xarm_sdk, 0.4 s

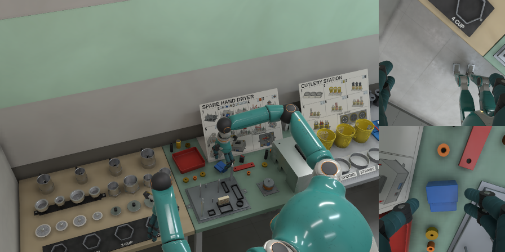R 553 -191 919, 0 1 -100, -97 26 0, 61, tips 0 -40 146, 12 38 147, -12 38 147. L 484 328 1085, 0 0 -100, 0 -100 0, 126, tips 0 75 145, 12 -74 147, -12 -74 147. Base. Camera -95 947 2346, 44 -59 -68, -81 -59 -1
right.set_servo_cartesian([552.8, -190.8, 919.0, 179.9, 0.3, -105.1])
right.set_gripper_position(414)
right.move_thumb(0.0, -40.1, 145.6)
right.move_index(11.5, 38.4, 146.6)
right.move_middle(-11.5, 38.5, 146.6)
left.set_servo_cartesian([484.4, 328.0, 1085.3, 180.0, 0.0, 0.0])
left.set_gripper_position(850)
left.move_thumb(0.0, 75.1, 145.4)
left.move_index(11.5, -74.0, 146.6)
left.move_middle(-11.5, -74.0, 146.6)
base.move(0.0, 0.0, 0.0)

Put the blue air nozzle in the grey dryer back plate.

right.set_servo_cartesian([552.2, -191.5, 892.9, 180.1, -0.1, -104.6])
right.set_gripper_position(386)
right.move_thumb(0.0, -38.8, 145.4)
right.move_index(11.5, 36.3, 146.6)
right.move_middle(-11.5, 36.3, 146.6)
left.set_servo_cartesian([484.4, 327.8, 1085.2, 180.0, 0.0, 0.0])
